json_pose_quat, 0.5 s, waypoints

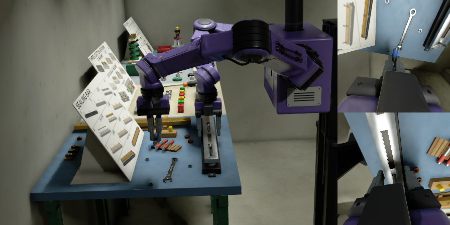R 347 8 48, 0 0 -100, 100 2 0, 58. L 510 280 146, 0 0 -100, -100 -2 0, 11. Base. Camera 346 1603 655, 9 -95 -31, -100 -7 -6
{"right": {"position": [0.347, 0.008, 0.048], "rotation": [0.000, 0.701, 0.713, 0.001], "gripper": 0.058}, "left": {"position": [0.510, 0.280, 0.146], "rotation": [0.001, -0.715, 0.699, 0.002], "gripper": 0.011}, "base": [0.000, 0.000, 0.000]}

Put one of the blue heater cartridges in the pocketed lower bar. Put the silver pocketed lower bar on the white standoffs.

{"right": {"position": [0.359, 0.008, 0.109], "rotation": [0.000, 0.710, 0.704, 0.002], "gripper": 0.024}, "left": {"position": [0.462, 0.218, 0.140], "rotation": [0.001, -0.712, 0.702, 0.002], "gripper": 0.009}}
